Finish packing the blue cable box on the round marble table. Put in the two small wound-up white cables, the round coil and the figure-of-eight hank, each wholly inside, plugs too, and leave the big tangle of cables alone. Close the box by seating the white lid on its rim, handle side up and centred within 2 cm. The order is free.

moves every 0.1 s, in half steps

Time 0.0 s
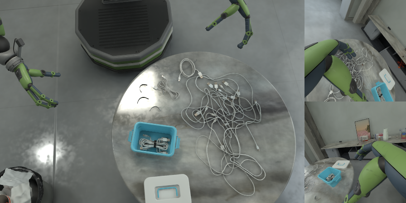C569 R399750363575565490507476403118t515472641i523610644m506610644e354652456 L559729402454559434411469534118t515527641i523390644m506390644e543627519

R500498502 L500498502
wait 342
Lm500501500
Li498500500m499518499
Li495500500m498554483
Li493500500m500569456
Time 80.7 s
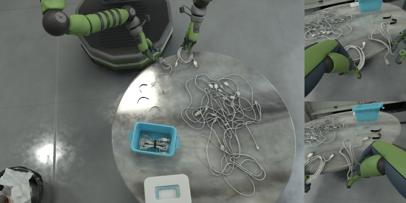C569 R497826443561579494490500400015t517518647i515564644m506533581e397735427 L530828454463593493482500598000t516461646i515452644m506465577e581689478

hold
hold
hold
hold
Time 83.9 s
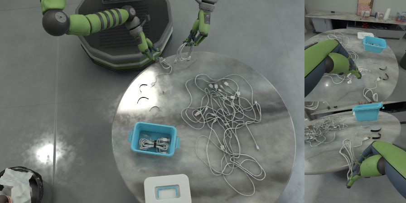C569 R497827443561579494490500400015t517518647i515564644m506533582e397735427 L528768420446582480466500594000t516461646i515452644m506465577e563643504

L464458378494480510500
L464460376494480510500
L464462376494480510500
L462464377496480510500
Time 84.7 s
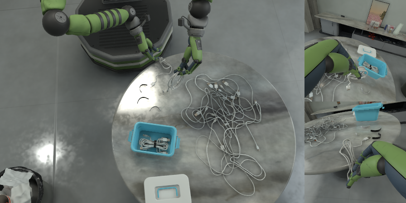C569 R497827443561579494490500401015t517518647i515564644m506533582e397735427 L515758380444575465446500584000t516462646i515452644m506465577e551645484

L440490389496478502500m500500496
L436496393498478502500
L432500395498478500500
L431504397498478500500m500500496
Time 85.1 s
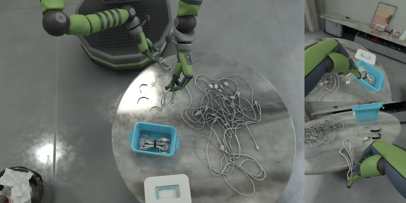C569 R497827443561579494490500400015t517518647i515564644m506533582e397735427 L506758363448574458437499578000t516462645i515452644m506465576e537647471

L431506397498478498500t502467493
L431508399500478498500e355532430
L431508399500476498500m501500496
L431506401500478498500
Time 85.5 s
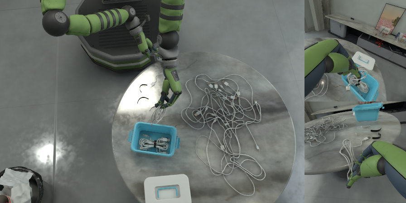C569 R497827443561579494490500400015t517518647i515564644m506533582e397735427 L496760346453575452428499569000t516461646i515452644m507464575e516652460

L435506405498478498500
L441504417498482500500m500500496
L451502435498486500500
L465498456498490500500
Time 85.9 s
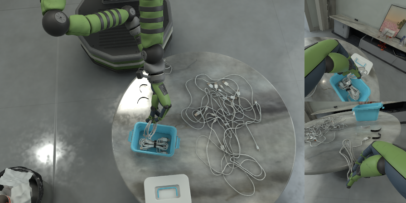C569 R497826443561579494490500400015t517518647i515564644m506533582e397735427 L487761333458574448422499562000t516461646i515452644m507465574e493660453

L480498476
Lm500500496
Ri499503501
hold
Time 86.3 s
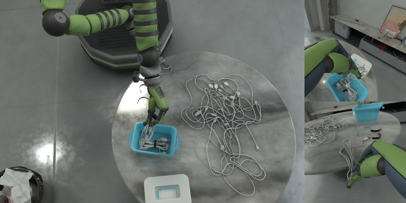C569 R497826443561579494490500400016t517518647i515565644m506533582e397735427 L485761330459574447421500561000t516461646i515452644m506465574e486663452

hold
Ri500502501
Lm500500496
L502498502
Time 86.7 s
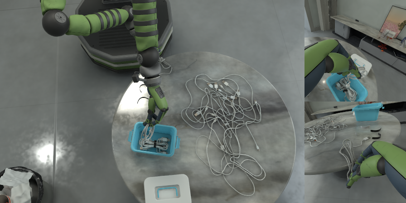C569 R497826443561579494490500400016t517518647i515565645m506533581e397735427 L485761330459574447421500561000t516461646i515452644m506465573e486663452

Ri500501500
hold
hold
Lm500500496
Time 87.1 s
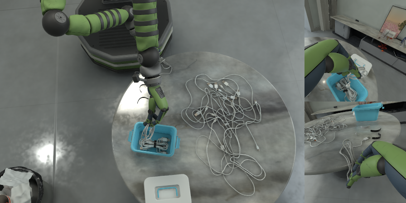C569 R497826443561579494490500400015t517518647i515565644m506533581e397735427 L485761330459574447421500561000t516461646i515452644m506465573e486663452

L500498502
Ri500501500
hold
Lm501500496
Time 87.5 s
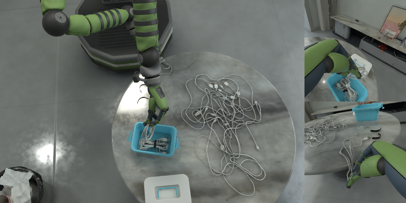C569 R497826443561579494490500401015t517518647i515564644m506533582e397735427 L486761330459574447421500561000t516461646i515452644m506465572e487663452

hold
L510506504
L528518506
Ri500502500 L544532509
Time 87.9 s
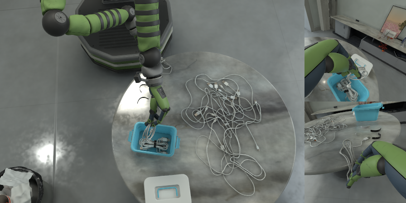C569 R497826443561579494490500400015t517518647i515564644m506533582e397735427 L488763331459574447421500561000t516461646i515452644m507465571e488663452

L556544511
L552554511500498498500
L544560507502496498500
L528566506504494498500
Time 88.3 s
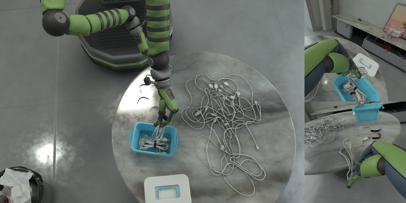C569 R497826443561579494490500401015t517518647i515565644m506533582e397735427 L496771332460575447420500560000t516461646i515452644m507465571e498666449

L516570502504492498500
L504572502504490496500
L500572500504490496500
L494570500506490496500
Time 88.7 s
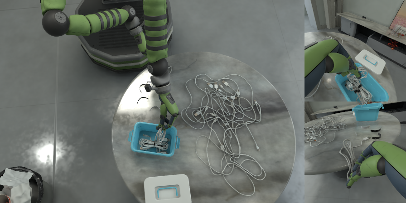C569 R497826443561579494490500400015t517518647i515565644m506533582e397735427 L497783332464577447417500556000t516461646i515452644m507465571e495673445

Ri500501500 L490568498506488496500
L482564498506488496500
L474558496506486496500
L472546496506488496500
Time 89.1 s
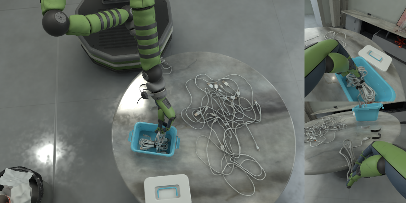C569 R497826443561579494490500401015t517518647i515564643m506533582e397735427 L495794331469580448413499550000t516461646i515452644m507465571e484683442

L470534496504490496500
L474524496502492496500e404564511
L474520496502492498500e422558511
L470522494502492498500
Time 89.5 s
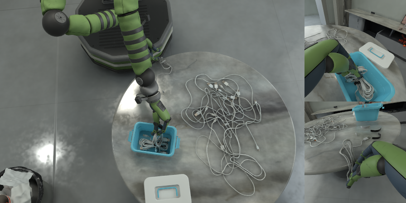C569 R497826443561579494490500400015t517518647i515564643m506533582e397735427 L491799330473581448411500546000t516461646i515452644m507465571e469692444

L464528495504490498500
L464534497504488498500
Ri501501501 L466536496506488498500
L470534498506488498500
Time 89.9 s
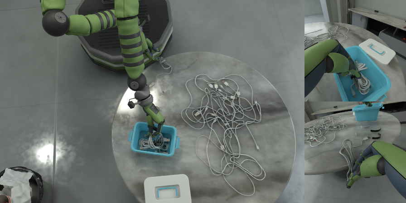C569 R497826443561579494490500401015t517518647i515564644m506533582e397735427 L485804329477583448409500541000t516461646i515452644m507465571e471696442

L474532496506490498500
L478530498506490498500
L480528498504492498500
L488520500504494498500
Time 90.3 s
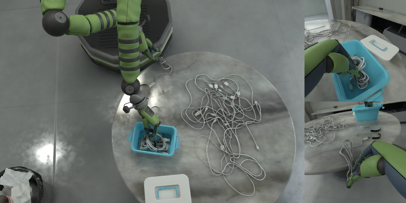C569 R497826443561579494490500400015t517518647i516564644m506533582e397735427 L482809329481584450407500536000t516461646i515452644m507465571e474701440

Ri499502501 L492510500
Ri499502500
hold
hold
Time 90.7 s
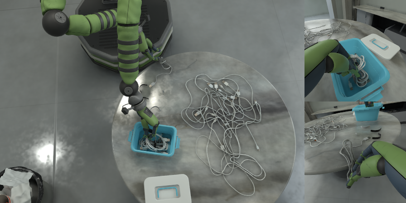C569 R497826443561579494490500400015t517518647i515565644m506533582e397735427 L481810329482585451406500535000t516461646i515452644m507465571e475702439

hold
hold
hold
hold
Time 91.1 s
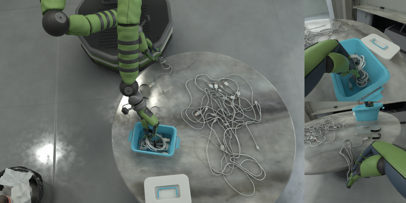C569 R497826443561579494490500400016t517518647i515565644m506533582e397735427 L481810329482585451406500535000t516461646i515452644m507465571e475702439

hold
Ri499501500
L500502502t502471494i505527485m500500497
L500506502t500490499i502512493m500501501
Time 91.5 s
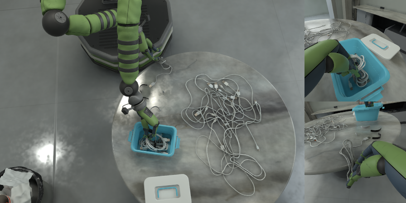C569 R497826443561579494490500400015t517518647i514565644m506533582e397735427 L481811329482585451406500535000t516461646i515452644m506465571e475703439

L500512502t499513501i500491499m500501506
L500514502t499522501i500483500m500499506
L500514502t499525500i500481500m500499505
Ri500501501 Li500488501m500500503
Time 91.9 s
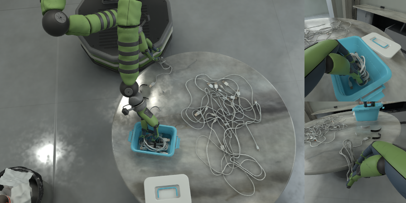C569 R497826443561579494490500400015t517518647i514565644m506533581e397735427 L481813329482585451406500535016t517481647i515435643m506466577e475704439

Lt498506500i500497501m500500503
Ri501500501 Lm500500503
Ri501500500 Lt498500500i500502500
hold
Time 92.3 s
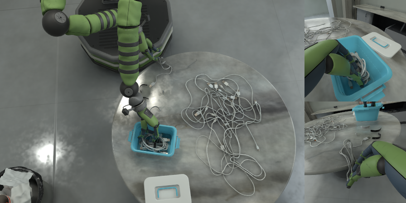C569 R497826443561579494490500400015t517518647i515564644m506533582e397735427 L481813329482585451406500535018t516484647i515434644m506467579e475705439

hold
hold
L504494502
L510486506
